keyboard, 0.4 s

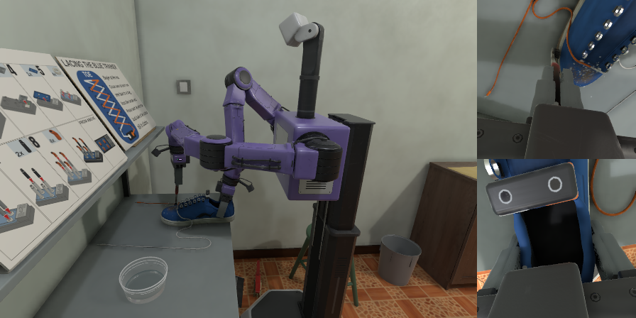R -62 525 927, -28 96 -2, -5 1 100, 73. L -240 423 970, -2 100 -4, 36 -3 -93, 9. Base. Camera 567, 1 31 95, 100 -2 0

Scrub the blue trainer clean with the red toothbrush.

R> x10 L> a20 f1 s19 i4 q22 j6 x9
